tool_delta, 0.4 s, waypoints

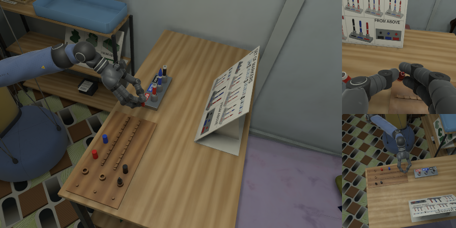R -59 726 697, 77 60 -22, -27 0 -96, 2, tips 0 -11 176, 15 9 177, -15 19 178. Base. Camera 886, 6 76 65, 100 -8 0

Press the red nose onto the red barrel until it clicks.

R528406497512499492498t500507497i500499500m500491497 B499500500
